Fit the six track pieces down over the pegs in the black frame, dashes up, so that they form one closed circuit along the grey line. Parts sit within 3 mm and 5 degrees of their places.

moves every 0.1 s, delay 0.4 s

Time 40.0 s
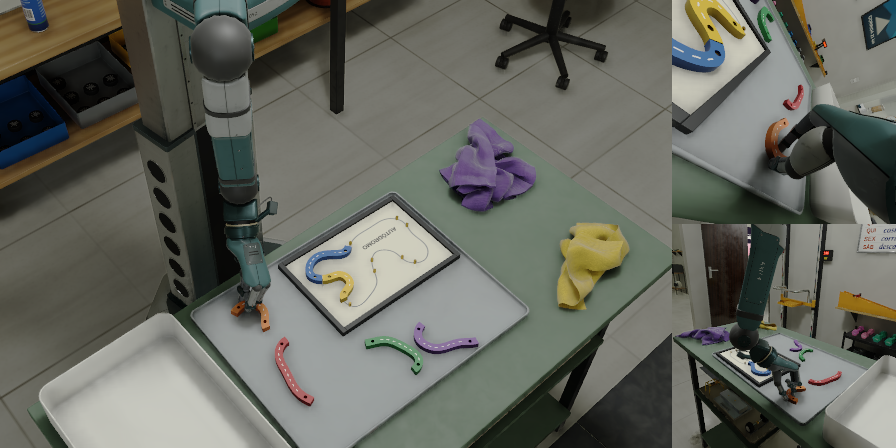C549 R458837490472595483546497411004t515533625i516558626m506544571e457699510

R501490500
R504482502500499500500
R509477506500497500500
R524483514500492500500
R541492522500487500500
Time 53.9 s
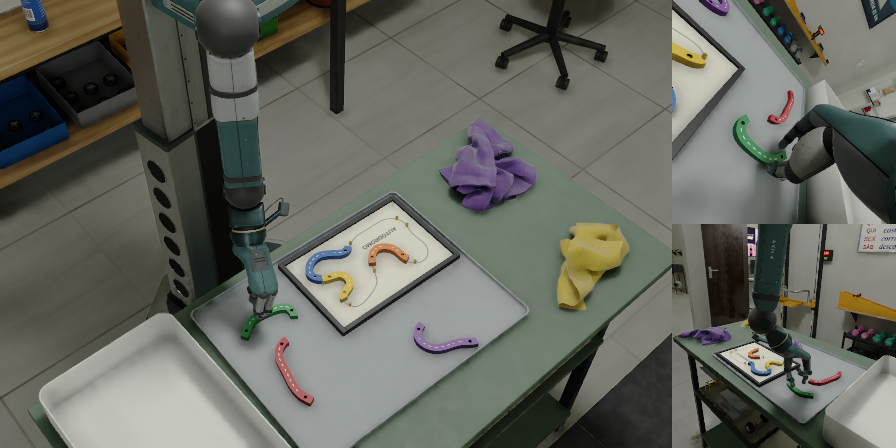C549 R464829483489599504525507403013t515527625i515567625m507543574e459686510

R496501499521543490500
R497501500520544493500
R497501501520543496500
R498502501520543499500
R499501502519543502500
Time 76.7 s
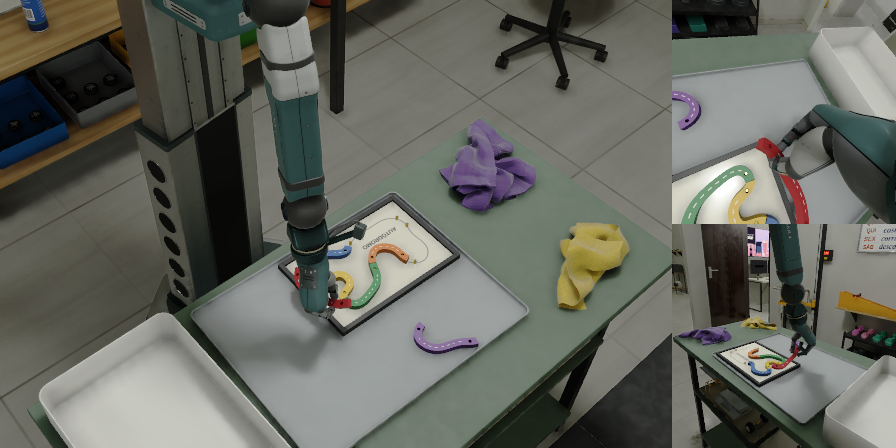C549 R500821484537585537462550422003t515534624i516560625m507544567e479679516

R509500542516538516500
R509499542513536519500
R510499542511534523500
R511498542508532526500t502505499
R511499540504528528500
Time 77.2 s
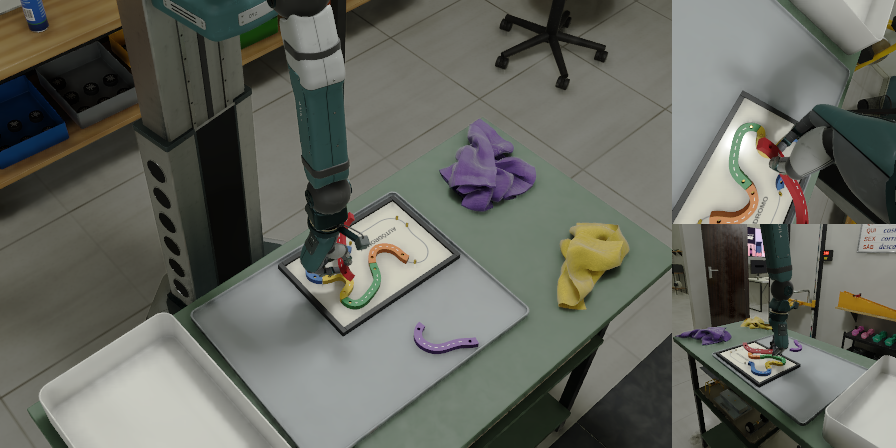C549 R505821506551581530418556489003t515534624i516560625m507544567e489678520

R511500538501524529500
R509503530499518525500
R505508520498511517500
R502512511499506510500
R500514504
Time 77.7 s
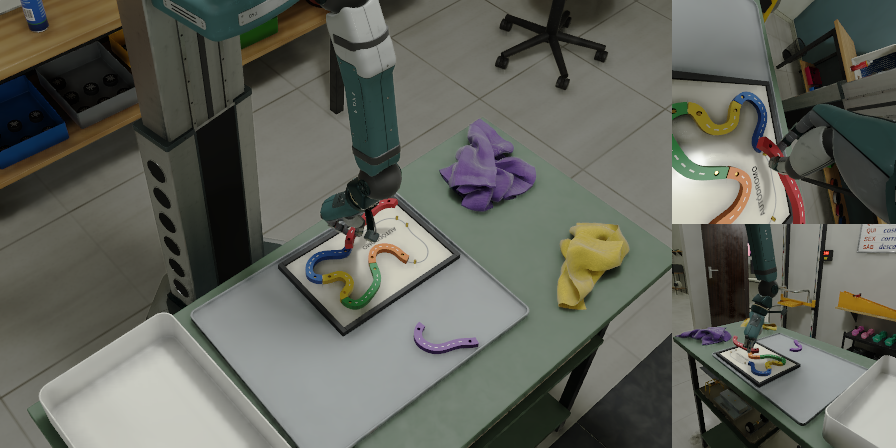C549 R510821527522596518411512544004t516533624i516560625m507544567e506683531

R500513500500501501500
R500509499
R500504499
hold
hold
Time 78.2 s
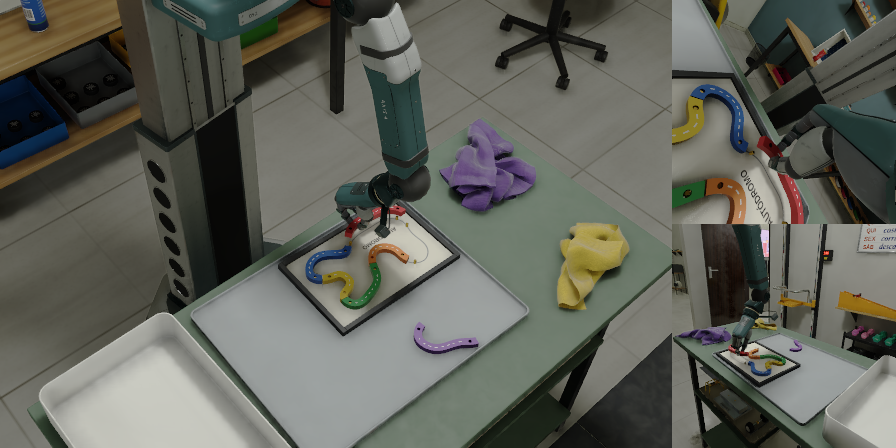C549 R511827533506599515416497554004t516533624i516560625m507544567e511693535

hold
R500500501500499499500
R501500501
R501500501501499499500
R501500501501499500500
R500501501
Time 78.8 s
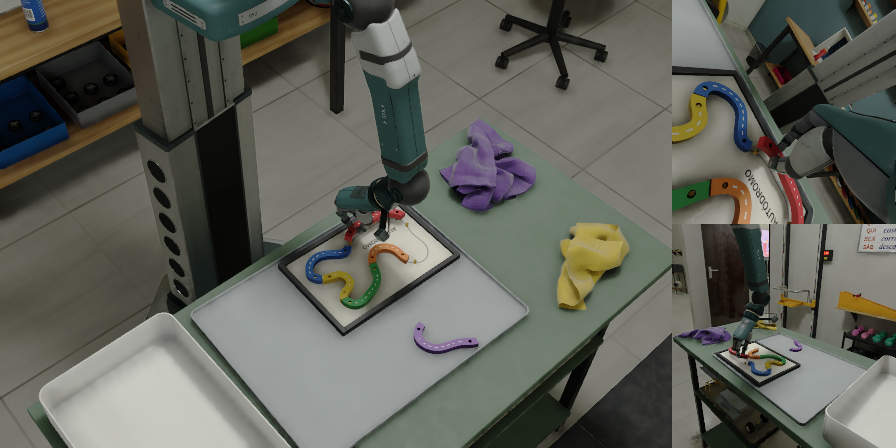C549 R511828533507599515416497554004t516533624i516560625m507544567e511694535

R500503500
R500505500
R500508500
R500509499
R499510500
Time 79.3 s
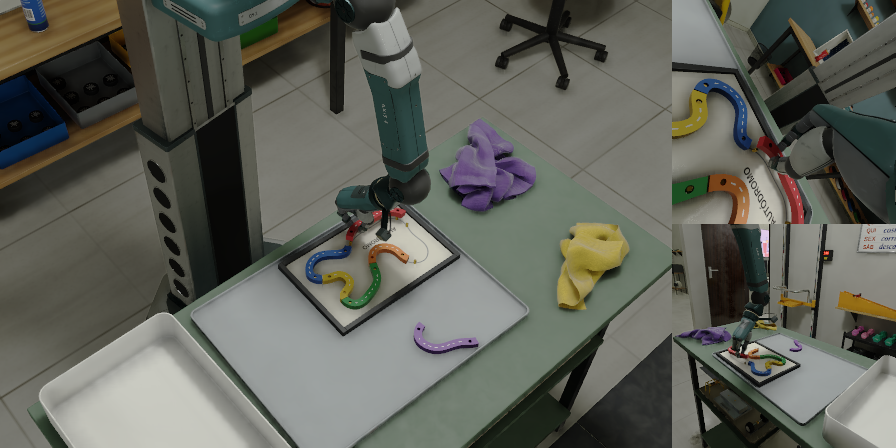C549 R512828533507598516415497552004t516533624i516560625m507544567e512695535

R499509499
R499507499
R500504500
R500502500
hold
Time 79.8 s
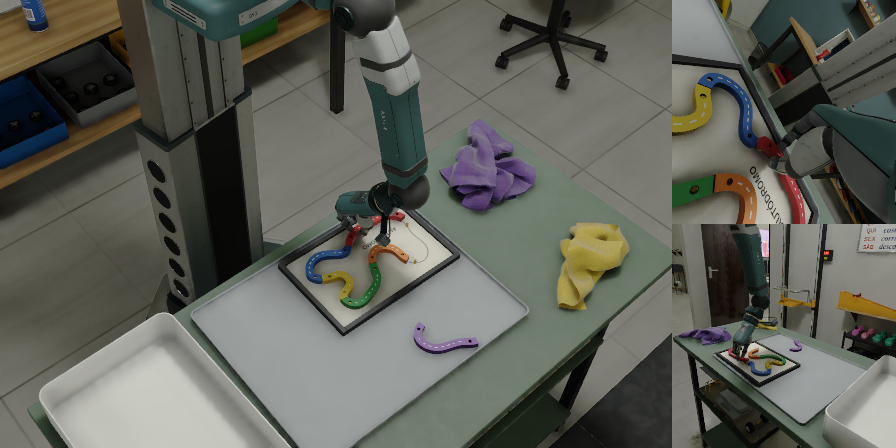C549 R512833533507598516415497552004t516533624i516560625m507544567e511699535

hold
hold
Rt500503499i500498499
Rt499500500i500499500
Rt500498500i500502500
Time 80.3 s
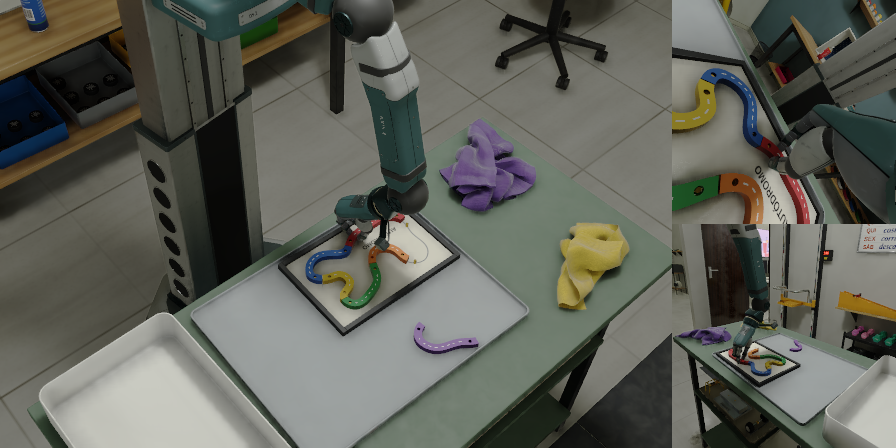C549 R512835533507598516415498552006t515532625i516561625m507544567e511701535

Rt500496500i500504500
hold
Rm500500501
Rm500500502
Rm499501504
Ri499500500
Rm500501503
Rm500500502
Rm500500502
hold
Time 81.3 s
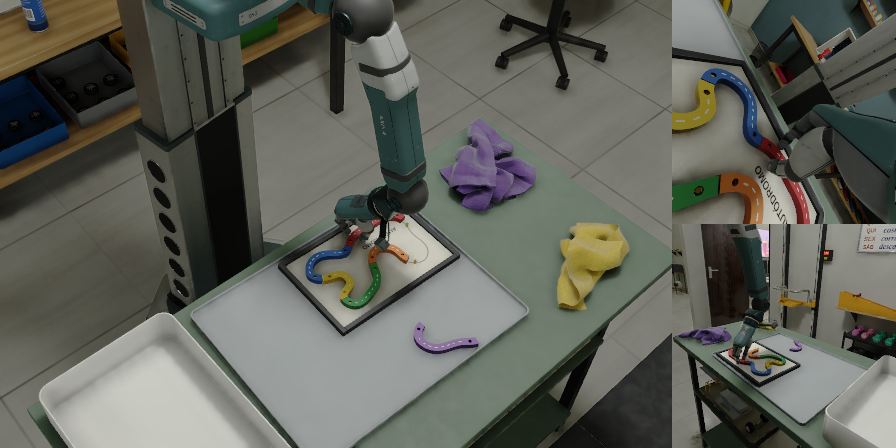C549 R512835533507598516415498552010t515529624i516564625m506544569e511700535

R500497500t500496500i500504500m500500502
R500493499500500499500
R502486495499498496500m500499501
R504478490499495491500m500499501
R508479480496490482500
R512487469493483474500
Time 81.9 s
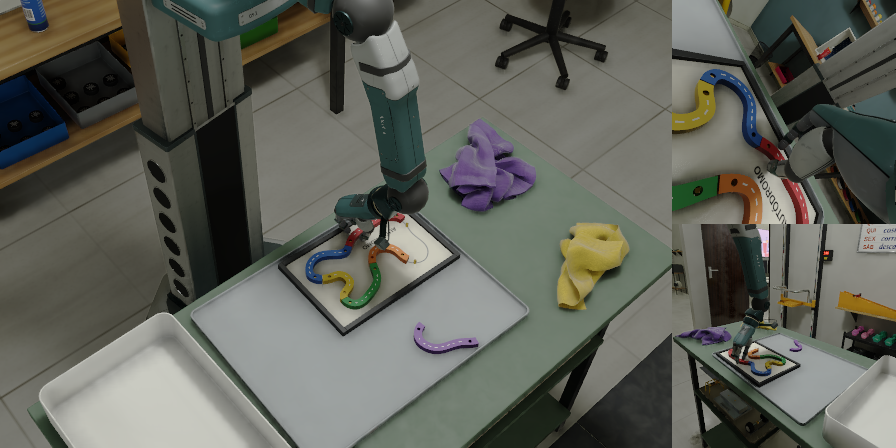C549 R512833533508598516415498552014t515526624i515567625m506545573e511699535

R516495460489477470500
R519499455484472469500
R520501455479469472500
R521502454475467475500
R522502453471466479500
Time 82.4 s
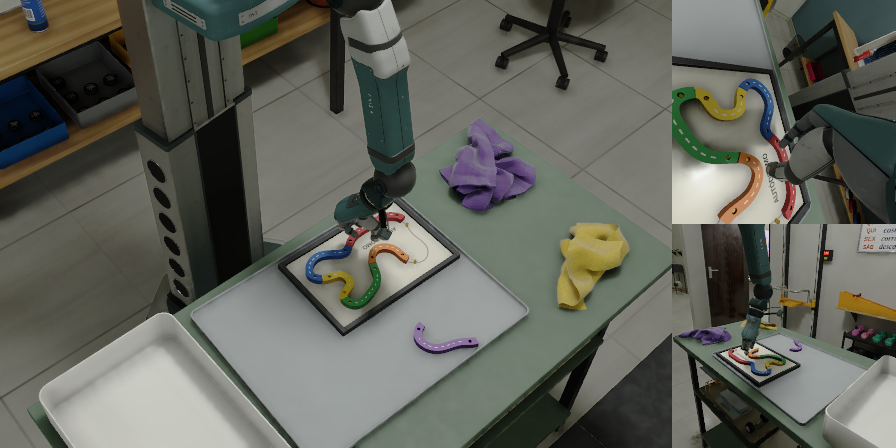C549 R518825520539591511411534529016t515525624i515568625m506544574e506683530

R523502453468466484500
R523501453465466488500
R524501453462467492500
R523501455460470496500
R522501457460474499500
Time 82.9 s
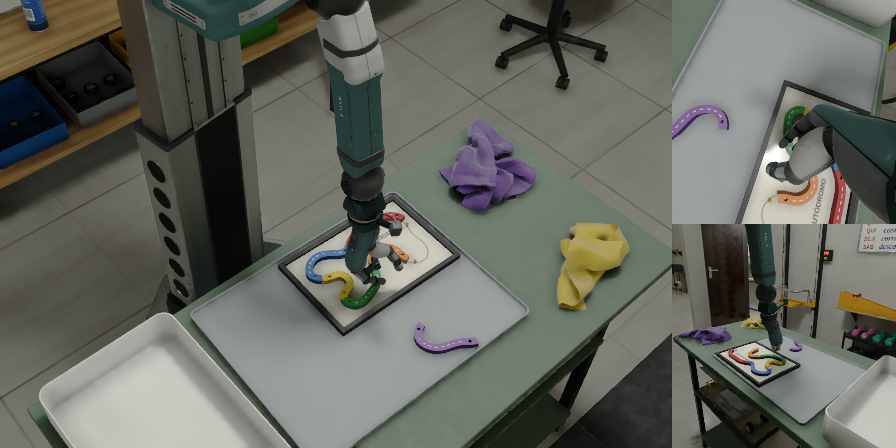C549 R531825492568573506441560447016t515525624i515568625m506544574e499684525

R518502465465480501500
R513505475473487502500
R508509485483493501500
R503515493492497500500
R500517498
